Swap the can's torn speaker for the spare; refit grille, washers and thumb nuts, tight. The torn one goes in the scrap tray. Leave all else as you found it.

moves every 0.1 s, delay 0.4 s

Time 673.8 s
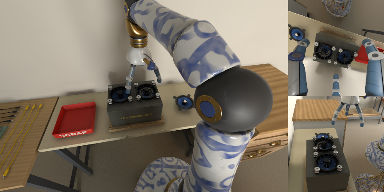C547 R498584353500600500400500505142t500418647i571541647m429541647e534536282

hold
B503503505
B511511517
B522522532
B531532545
B534536551
B533536551
B529531544
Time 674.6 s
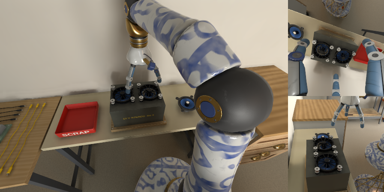C547 R498584353500600500400500505142t500418647i571541647m429541647e535536281

B522522532
B511510516
hold
hold
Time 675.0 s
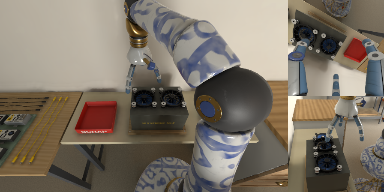C547 R498584353500600500400500505142t500418647i571541647m429541647e534536282

hold
hold
hold
R502500500500508500500t500502500i499499500m501499500
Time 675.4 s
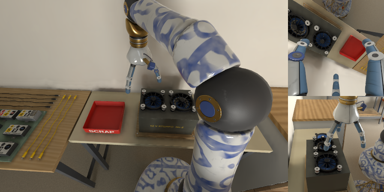C547 R498584353501600500400501505142t500418647i571541647m429541647e534536282

R504500500500517500500t500507500i494497500m506497500
R508500499500531500500t500512500i490494500m510494500
R512499498500543500500t500511500i490495500m510495500
R517500499500551500500t500509500i491495500m509495500
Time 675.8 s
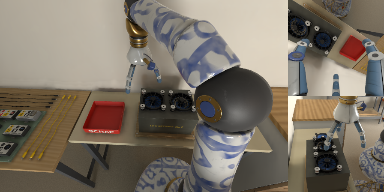C547 R498584353500600500400500506142t500418647i571541647m429541647e534536282

R521500499500553500500t500506500i491495500m509495500
R526500498500554500500t500505500i491494500m509494500
R530499497500554500500t500505500i491495500m509495500
R534499498499555500500t500506500i491495500m509495500
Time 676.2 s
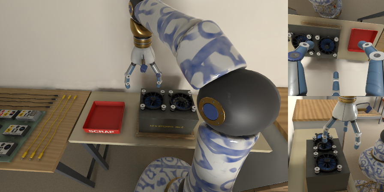C547 R502584353500600500416500554122t500431647i560535647m440535647e535535280

R536500498499554500500t500507500i491495500m509495500
R536500498500554500500t500508500i491494500m509494500
R536500497500554500500t500508500i490494500m510494500
R537500497500554500500t500508500i490494500m510494500
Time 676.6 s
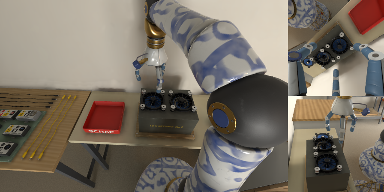C547 R514584352500600500480500598102t500438647i550529647m450529647e537534276

R537500497500554500500t500508500i489494500m511494500
R537500497500554499500t500509500i489494500m511494500
R536501498500554499500t500512499i489494499m511494499
R536507498499554500500t500512500i493496500m507496500
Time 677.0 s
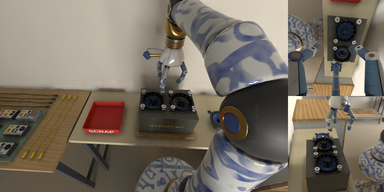C547 R529584351499600500556501583078t500447647i539522647m461522647e540533272

R536515497499554500500t500512500i495497500m505497500
R535528498500554499500t500512500i496498500m504498500
R532540498500554499500t500504499i494496498m506497498
R527548498500554500500t500515494i479488490m521488490
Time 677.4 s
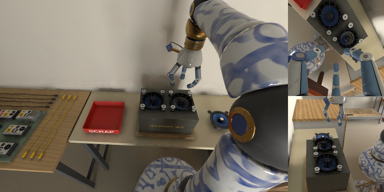C547 R545585350499600500598500518051t500460647i526515647m474515647e541533269

R523551499500554500500t500504500i499500500m501500500
R519548499500553499500t500509497i492495496m508495496
R515541499500549499500t500497503i510506505m490506505
R509529499500537500500m493504503
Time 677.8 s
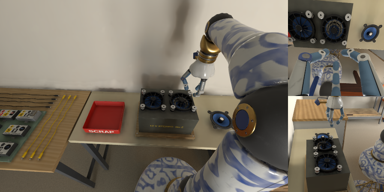C547 R559598349499600500582500443034t500471646i520512646m480512646e543533269

R505517499501524500500
R503507500501512499500i504502501
R501502500500504499500
hold
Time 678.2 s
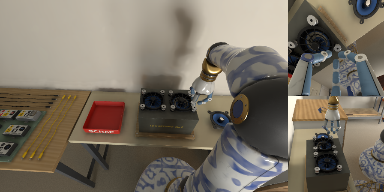C547 R566617348500600499522500403022t500478645i515509645m485509645e544533272

hold
hold
R500505500
R501511500
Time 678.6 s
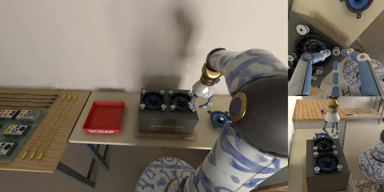C547 R567620348500600500507500400032t500476647i521512647m479512647e545534273

R501514500
R501513500
hold
R501502500
R500500500
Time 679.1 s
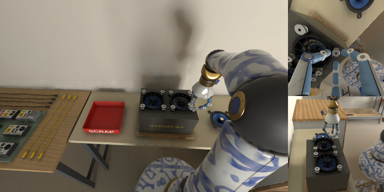C547 R567623348500600500507500400032t500476647i521512647m479512647e545534274

hold
Rt500503500i497498500m502498500
Rt500505500i495497500m504497500
Rt500505500m504497500
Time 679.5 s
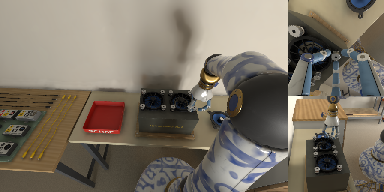C547 R568626348500600500507500400032t500476647i521512647m479512647e545534275

Rt500505500i495497500m505498500
Rt500505500i495497500m505498500
Rt500500499i499500500m502499500
R500500500500499500500t500508496i490494494m509494495
R500501500500498500500t500515492i481489488m518489488
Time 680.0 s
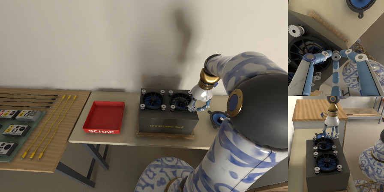C547 R568626348500600500507500400023t500480647i517510647m483510647e545534275

R500500500500497500500t500521489i474485482m525486482
R500499500500491500500m524486484
R500499500500483500500i475486484
R500499500500472500500i476486484
R500499500500465500500i477485484
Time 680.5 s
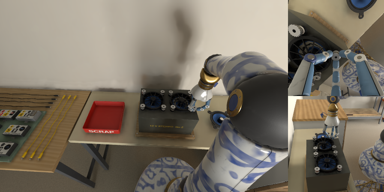C547 R568626348500600500508500400019t500482646i515509646m485509646e545534276

R500499500500469500500
R500499500500478500500
R500499500500488500500
hold
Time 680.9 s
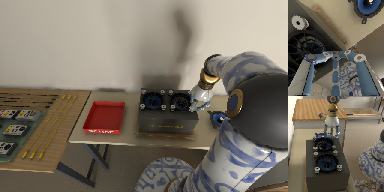C547 R568626348500600500532500405018t500483646i514509646m485507646e545534276

Rt500514494i484488490m518492490
Rt500513494
hold
Ri484488490m518492490
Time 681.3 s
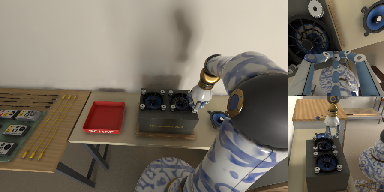C547 R568626348500600500562500422018t500483646i514509646m485507646e545534276

R500500500500493500500t500512494i486489491m516493491
R500500500500480500500t500511495i487490492m515494492
R500500500500464500500i488491493m514494493
R500500500500452500500t500510495i488491493m513494493
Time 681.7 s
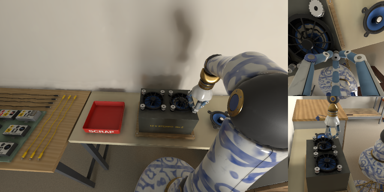C547 R568626348500600500563500422018t500482646i515509646m485508646e545534276

R500500500500445500500
R500500500500442500500t500511495i486490492m515493492
R500500500500441500500t500512494i485489491m516492491
R500500500500441500500t500513494m517492491
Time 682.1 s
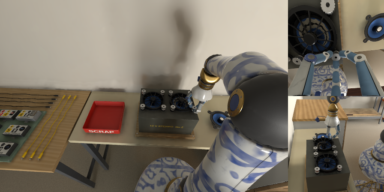C547 R568626348500600500582500442019t500482646i515509646m485508646e545534276

R500500500500442500500m516492491
R500500500500442500500
R500500500500442500500
R500500500500442500500
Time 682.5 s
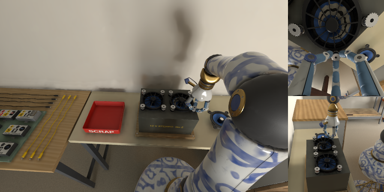C547 R568626348500600500598500521019t500482646i515509646m485508646e546534275

R500500500500442500500
R500500500500442500500
R500500500500441500500
R500500500500441500500
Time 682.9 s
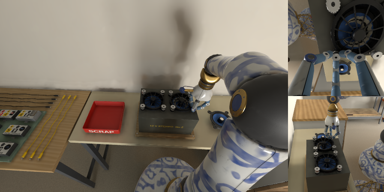C547 R568626348500600500549500587018t500483646i515509646m485508646e546534275

R500500500501442500500
R500500500501442500500
R500500500500442499500
R500500500500442499500
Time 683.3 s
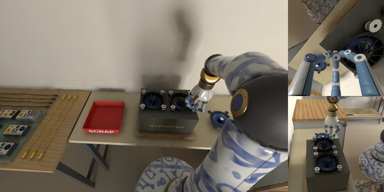C547 R568626348500600500467500594018t500483646i515509646m485508646e546534275

R500500500500441500500
R500500500500441500500
R500500500500445500500
R500500500501453500500
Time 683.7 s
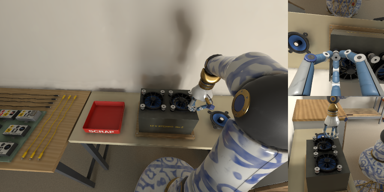C547 R568626348500600500412500547018t500483646i515509646m485508646e547534275

R500500500501467500500
R500500500500484500500
hold
hold
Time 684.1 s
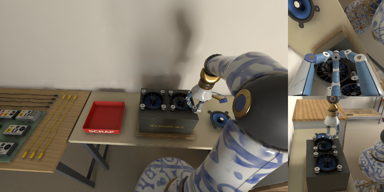C547 R568626348500600500410500456018t500483646i515509646m485508646e547534275

R500499500t500509496i489491494m512494494
R500498500500501500500t500503499i496497498m504498498
R500498500500502500500t500499500i501500500m499500500
R500497500500503500500t500499500i501501500m499501500
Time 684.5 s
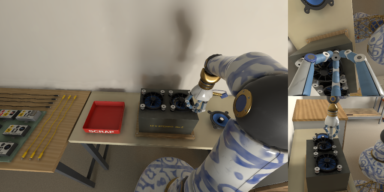C547 R568626348500600500427500431018t500483646i515509646m485508646e547534275

R500498500500510500500t500499500i501501500m499501500
R500499500500519500500t500498499i502501499m499501499
R500499500500536500500m498501499
R500499500500552500500
R500500500500560500500t500499500i501501500m498501500
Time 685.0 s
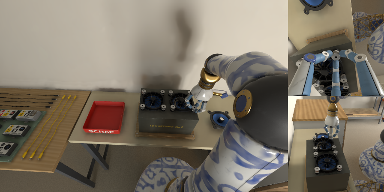C547 R567626348500600500425499433022t500480647i517510647m483509646e547534275

R500500500500561500500t500499501i501501501m499501501
R500500500500561500500
R500500500500562500500m499500501
R500500500500562501500
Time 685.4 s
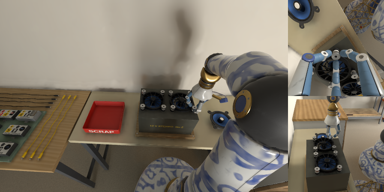C547 R567625348500600500403500477026t500479646i518510646m482511646e547534275

R500500500500562501500
R500500500500561501500t500499500
R500500500499561500500
R500499500499561500500
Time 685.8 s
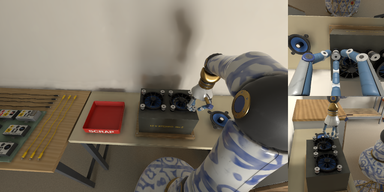C547 R567625348500600500421500561029t500478647i520511647m481511646e546534275

R500499500500562500500
R500500500500562500500
R501500500500562500500
R501500500500561500500
